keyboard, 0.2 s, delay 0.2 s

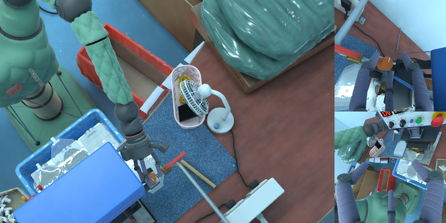R -513 1036 335, 79 61 1, -6 10 -99, 102. L -52 1263 208, 29 58 -76, -3 -79 -61, 58. Camera 2283, 0 94 33, 100 0 0

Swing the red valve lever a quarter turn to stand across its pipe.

L> d10 r2 w4 i1 e3 l1
